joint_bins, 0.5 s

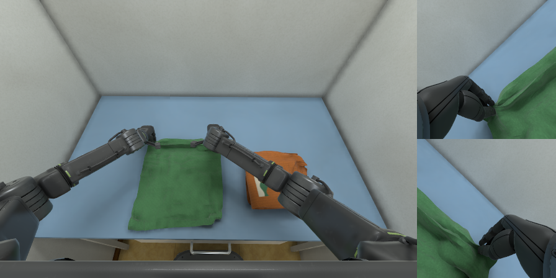R joints 37 8 -60 68 -3 -57 62, 592 -11 843, 13 0 -99, 99 0 13, 0, tips 12 31 105, 17 43 106, 3 41 105, -11 38 103, -23 40 92. L joints 38 42 -65 81 15 -41 60, 586 241 842, 13 0 -99, -99 0 -13, 0, tips 13 -30 105, 19 -42 106, 4 -40 107, -10 -39 103, -23 -40 92. Torso joints 839. Base. Head 0 54. Camera 127 1 1498, 58 0 -82, 0 -100 0

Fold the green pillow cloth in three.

125 131 127 136 122 126 132 0 128 129 128 128 128 128 128 128 128 128 128 128 128 128 128 124 131 131 135 121 127 133 0 128 128 128 128 128 128 128 128 128 128 128 128 128 128 128 128 128 128 128 128 128
